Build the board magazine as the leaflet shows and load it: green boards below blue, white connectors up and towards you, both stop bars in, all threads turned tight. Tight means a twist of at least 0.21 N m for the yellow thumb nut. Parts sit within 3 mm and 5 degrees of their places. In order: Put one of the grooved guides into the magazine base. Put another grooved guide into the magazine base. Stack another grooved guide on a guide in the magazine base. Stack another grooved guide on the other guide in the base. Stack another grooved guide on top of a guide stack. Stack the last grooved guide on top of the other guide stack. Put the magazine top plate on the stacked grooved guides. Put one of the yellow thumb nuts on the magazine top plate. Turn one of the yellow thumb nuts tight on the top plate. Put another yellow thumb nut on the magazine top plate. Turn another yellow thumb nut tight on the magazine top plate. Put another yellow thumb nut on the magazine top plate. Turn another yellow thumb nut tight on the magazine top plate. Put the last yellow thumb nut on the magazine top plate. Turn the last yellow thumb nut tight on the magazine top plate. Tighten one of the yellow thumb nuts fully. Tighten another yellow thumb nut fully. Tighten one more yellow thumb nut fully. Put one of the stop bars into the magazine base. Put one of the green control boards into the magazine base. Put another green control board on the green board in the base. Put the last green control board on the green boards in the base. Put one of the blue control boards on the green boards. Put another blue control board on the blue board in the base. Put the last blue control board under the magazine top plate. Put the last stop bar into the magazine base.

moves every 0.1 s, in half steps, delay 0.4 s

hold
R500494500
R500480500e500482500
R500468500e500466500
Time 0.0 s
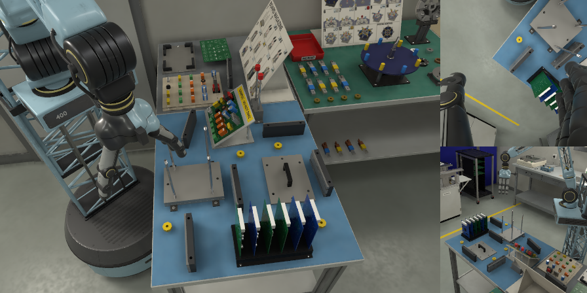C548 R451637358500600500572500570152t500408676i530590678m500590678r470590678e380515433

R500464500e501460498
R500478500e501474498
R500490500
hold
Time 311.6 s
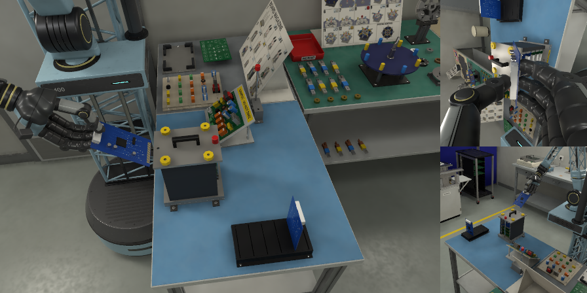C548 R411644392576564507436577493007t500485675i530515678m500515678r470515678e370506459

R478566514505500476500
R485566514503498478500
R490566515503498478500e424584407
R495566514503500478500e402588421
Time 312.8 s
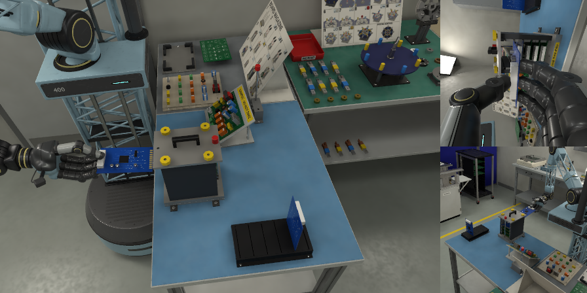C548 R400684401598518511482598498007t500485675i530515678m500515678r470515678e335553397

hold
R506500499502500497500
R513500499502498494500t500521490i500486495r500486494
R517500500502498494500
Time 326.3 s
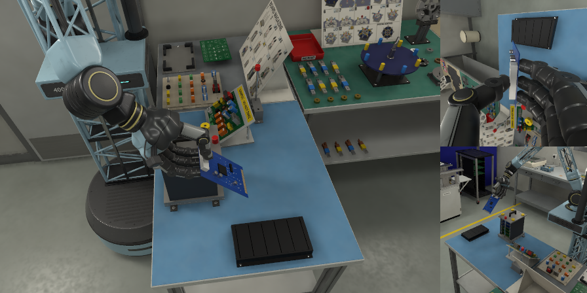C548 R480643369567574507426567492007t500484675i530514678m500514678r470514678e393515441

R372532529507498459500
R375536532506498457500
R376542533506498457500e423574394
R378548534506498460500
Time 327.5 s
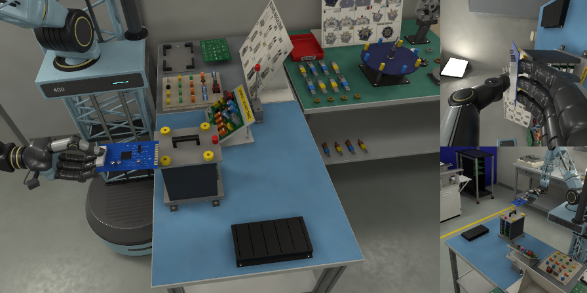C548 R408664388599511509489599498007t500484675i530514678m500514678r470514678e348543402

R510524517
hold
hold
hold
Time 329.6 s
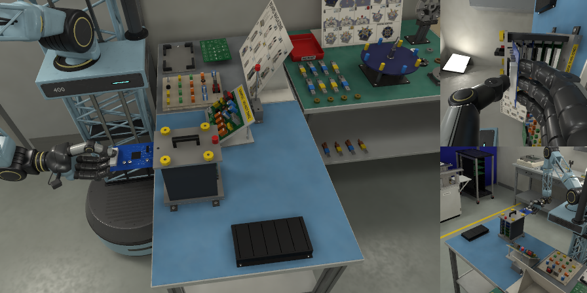C548 R409683403599507511493600500007t500484675i530514678m500514678r470514678e341563389

R573498508
R572500509
R565500509
R554500506
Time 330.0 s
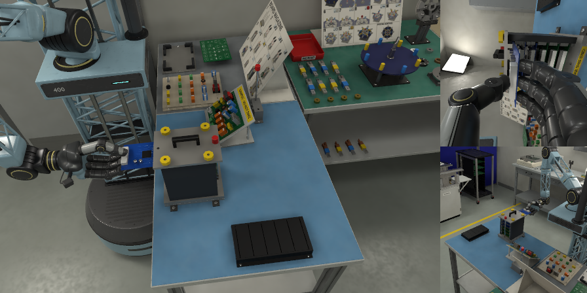C548 R419683404599507511493600500007t500484675i530514678m500514678r470514678e346563387

R532500503
hold
hold
R497498500
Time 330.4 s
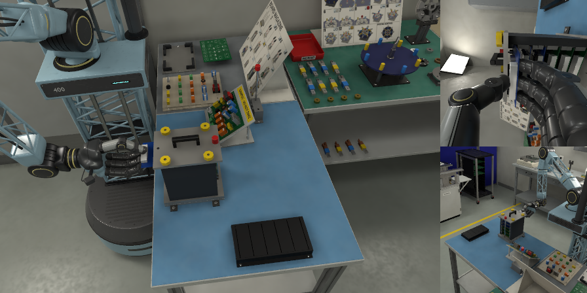C548 R433683405599507511493600500007t500484675i530514678m500514678r470514678e354564385

hold
Rt500522490i500486494m500486494r500486494
Rt500518492i500489495m500489495r500489495
Rt500507497i500496498m500496498r500496498
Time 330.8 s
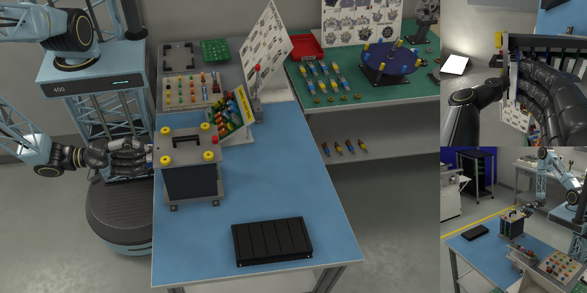C548 R436683406599507511493600500007t500484675i530514678m500514678r470514678e356564385

R500500500t500499500i500501500m500501500r500501500
hold
Rt500499500
Ri500501500m500501500r500501500
Rt500498500i500503500m500503500r500503500
Rt500494500i500507500m500507500r500507500
Rt500494500
Rt500496500i500503500m500503500r500503500
R497500500
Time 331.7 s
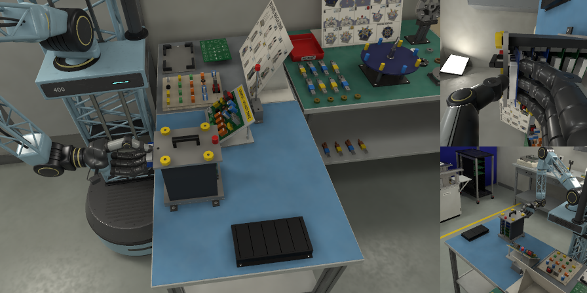C548 R436683406599507511493600500011t500481676i530516678m500516678r470516678e356564385

R480500498
R462498495501500498500e483500503
R462486495500500493500
R482476497501500488500
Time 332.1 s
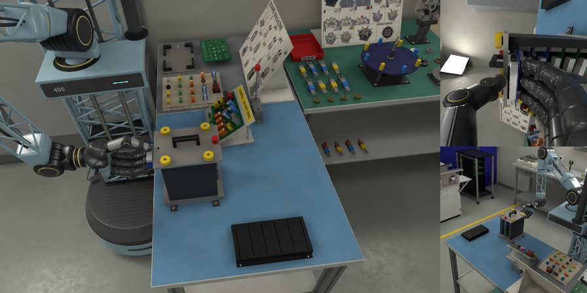C548 R436683406599507511493600500022t500476676i530522678m500522678r470522678e356564385

R506478499501500488500
R522490503
R533498506
R538500505
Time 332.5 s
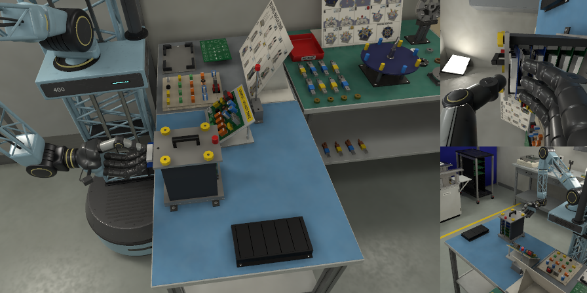C548 R430682405599505511495600500023t500476676i530522678m500522678r470522678e353564386

R537500504
R532500503
R527498504
R518498503
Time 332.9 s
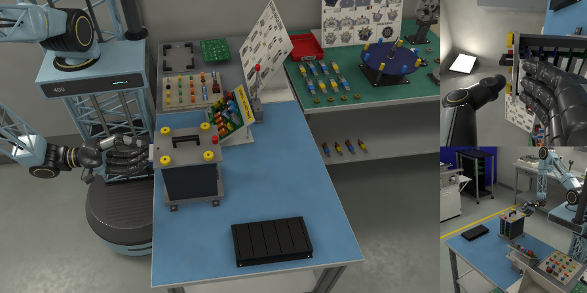C548 R434679406599500511500600500022t500476676i530522678m500522678r470522678e353565385

R509500501
R503500500
hold
hold
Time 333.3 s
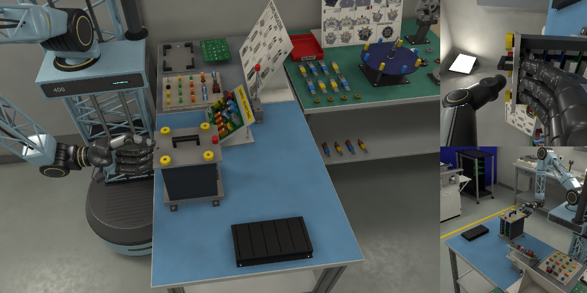C548 R440679406599500511500600500022t500476676i530522678m500522678r470522678e357565384

R472500498t500499501i500502500m500501500r500501500
R445496498499498502500t500495501i500505500m500505500r500505500
R430480512499486509500t500495500i500506500m500506500r500506500e469450534
R435464530497472518500
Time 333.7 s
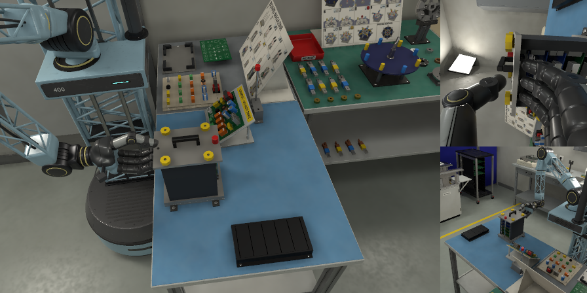C548 R442679406599500511500600500022t500476676i530522678m500522678r470522678e357565384

R458456546494462523500
R486452558490456525500
R508452565490454525500t500499500
R526452570489452526500
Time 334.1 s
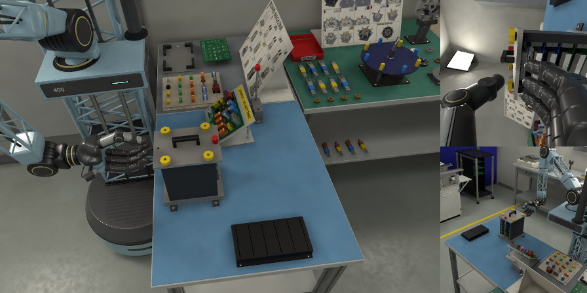C548 R431677408599504516496600500031t500472676i530526678m500526678r470526678e352561387

R546454574484450526500
R561458577480446528500
R571464577477446525500
R577468571477446523500
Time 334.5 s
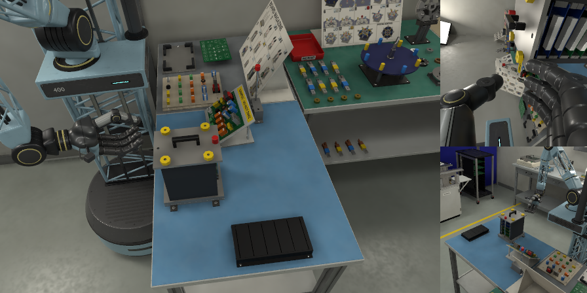C548 R428668420588522543480598490034t500471676i530528679m500528679r470528678e361540403

R578472567476448520500
R579478565473450518500
R579480565472450515500
R581482565470450511500
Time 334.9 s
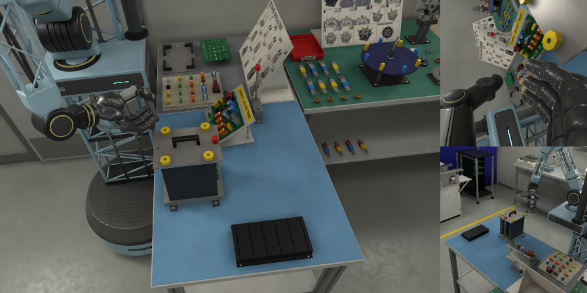C548 R440660436562544565470590468034t500470676i530528678m500528679r470528678e379522424

R585484563469450510500
R586486566468450507500
R586488566468450504500
R584490564468452500500
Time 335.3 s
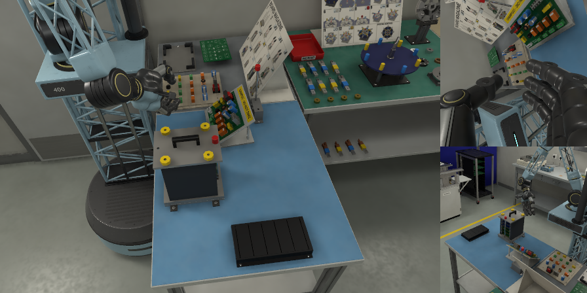C548 R456656449530562572476578442034t500470676i530528678m500528679r470528678e391515441

R586492566468450497500
R588494567467450494500
R589496568467448491500
R590500571466446489500
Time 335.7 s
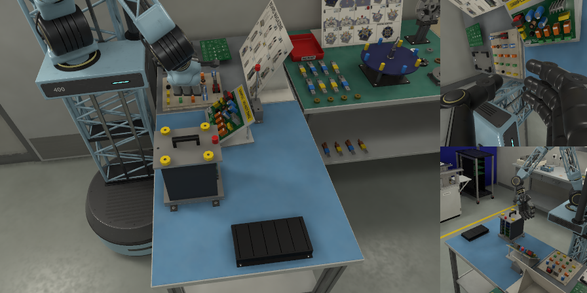C548 R473654462502579562498562421034t500470676i530528678m500528679r470528678e402512453

R593502573467444484500
R597504578466442479500
R600506580467438474500
R600510583469438471500
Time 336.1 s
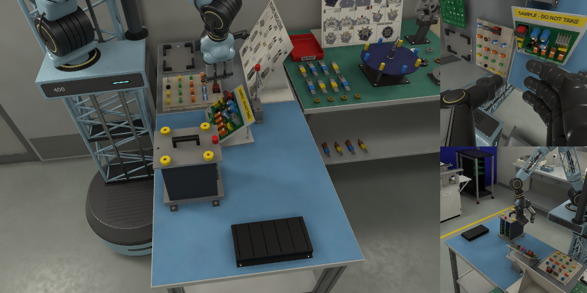C548 R490653476486591540531542415034t500470676i530528678m500528679r470528678e412514461

R600514583471438468500
R585516570478446469500
R562512554486456475500
R535508530493474483500
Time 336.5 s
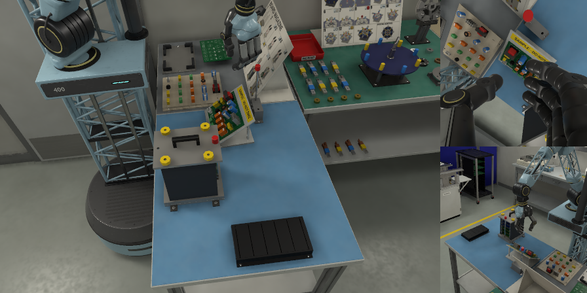C548 R511654491489599512569516429034t500470676i530528678m500528679r470528678e424517471

R515502510
R501500498501498496500
R498500496
hold
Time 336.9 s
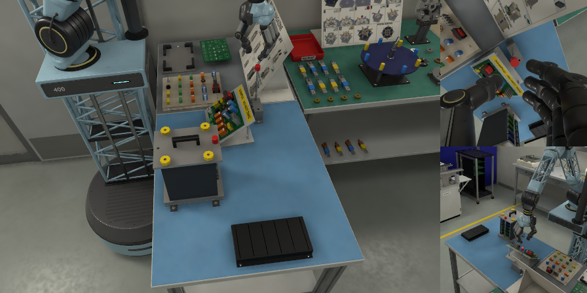C548 R528657504505600497590494458034t500470676i530528678m500528679r470528678e433520480

R497514500
R498534503
R498556503
R500568503
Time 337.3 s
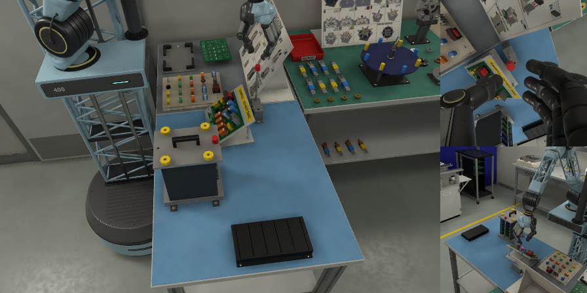C548 R529657505508600497591491460034t500470676i530528678m500528679r470528678e433520481

R499566502
R499554502
R497534500500500500500
hold
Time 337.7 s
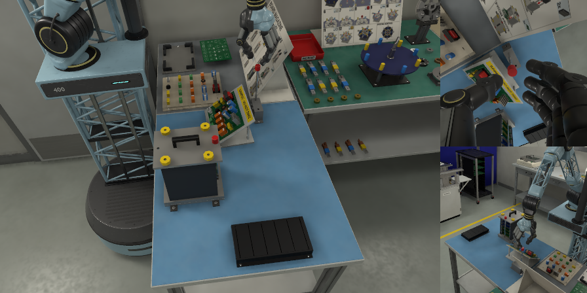C548 R528665505508600497591491459034t500470676i530528678m500528679r470528678e436522481

R498502499
hold
Rt500501500m500499500
Rt500509500m500488497
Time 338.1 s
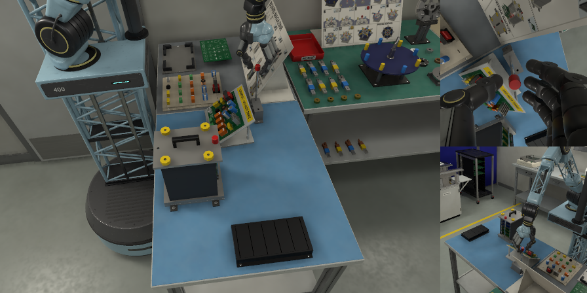C548 R528675506508600497591492459034t500470676i530528678m500528679r470528678e443526481

hold
Rm500488497
Rm500490498
Rt500504500m500490498
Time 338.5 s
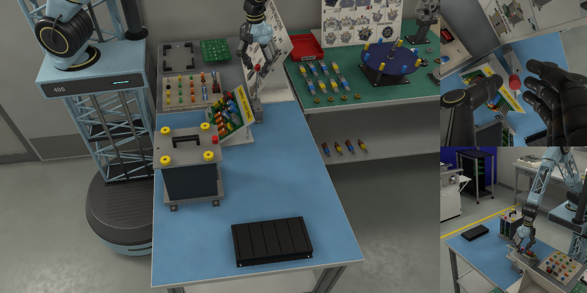C548 R528675505508600497591492459033t500471676i530528678m500527678r470528678e443526481

Rt500505499m500490497
Rt500508499
Rt500509498
Rt500511497
Rt500511496
hold
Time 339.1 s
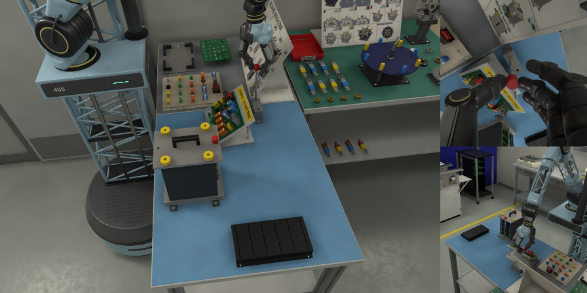C548 R528675505508600497591492459015t500478677i530528678m500516677r470528678e443526481

hold
R500486500
R500470500
R500452500
R500442500
R500426497500496500500
R495412494500490500500
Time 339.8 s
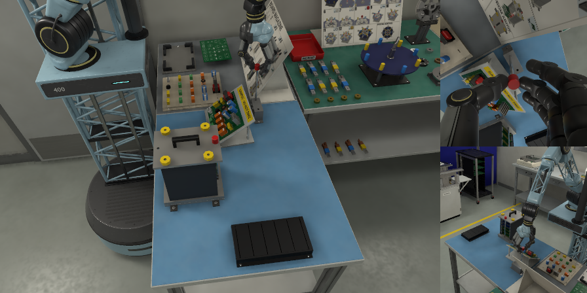C548 R528673505508600497591492459014t500480676i530528678m500518677r470528678e442526481

R482402477500476500500
R469398461500462500500
R456402444500454503500
R450410435500452503500
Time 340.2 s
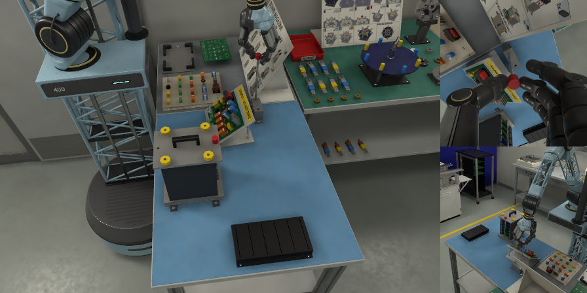C548 R528660505508600497592491461015t500480676i530528678m500518677r470528678e436522481

R443422428500450503500
R441430421499450502500
R435440415499450502500
R433448411500452503500
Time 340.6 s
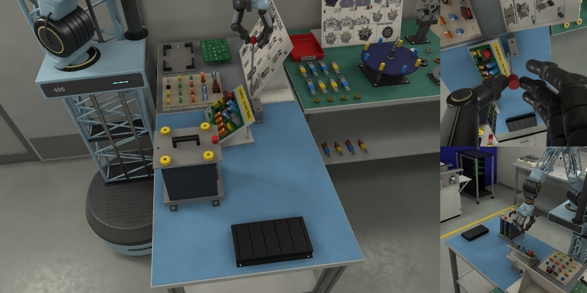C548 R521640497509600499599491487015t500480676i530528678m500518677r470528678e420513477

R430458409500452503500
R429464406500452503500
R427470406499452502500
R426476404499452502500
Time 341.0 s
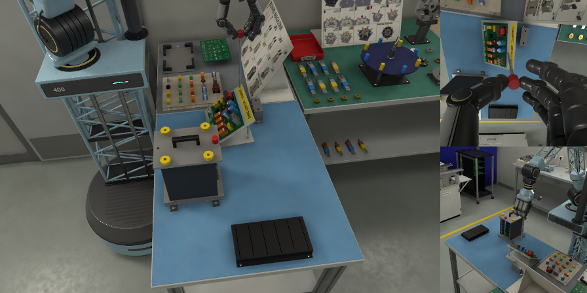C548 R509626481509600502597491522015t500480676i530528678m500518677r470528678e401507476

R426482404499450502500
R424486403500450503500
R424490403500452503500
R423494404499452502500
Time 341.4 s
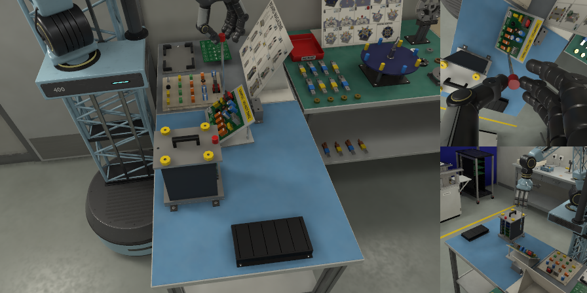C548 R495619462508600505584491553015t500480676i530528678m500518677r470528678e387503481

R423498404499452502500
R420500405499452502500
R420506405499452502500
R419510406499452502500
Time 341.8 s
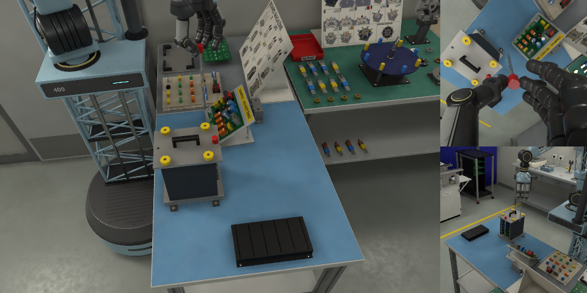C548 R479616443506600507561491579015t500480676i530528678m500518677r470528678e380502485

R419514411499452502500
R421516415499454502500
R432518430499460502500
R449516451499470502500
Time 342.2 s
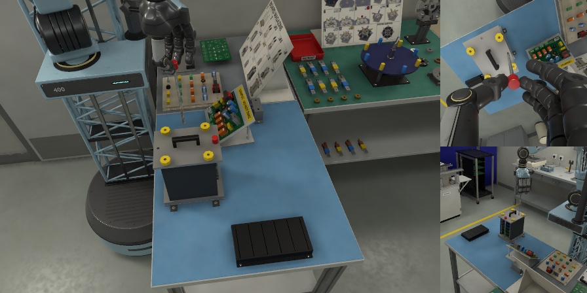C548 R463616424503600508530491595015t500480676i530528678m500518677r470528678e378502485

R473510476
R489502492499496502500
R498500499
hold
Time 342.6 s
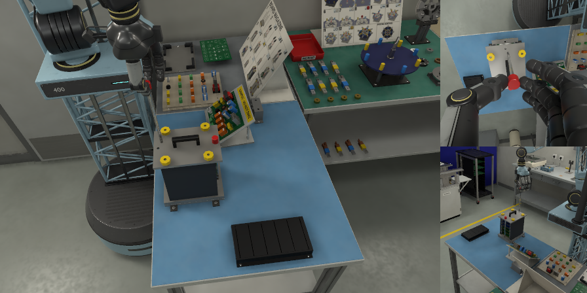C548 R448619408500600509500491600015t500480676i530528678m500518677r470528678e377502481

hold
hold
R500502500
R502506501
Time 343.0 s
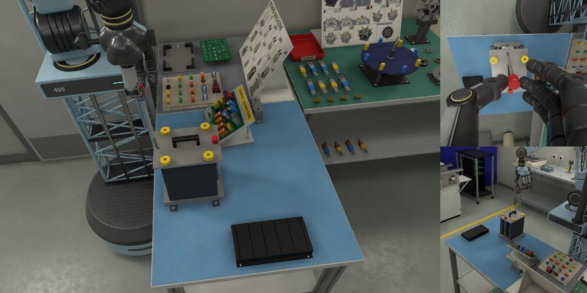C548 R446620406500600509496491600015t500480676i530528678m500518677r470528678e377502480

R503508502503500500500
R503510502
R503510500502500501500
R500510500
R500510500
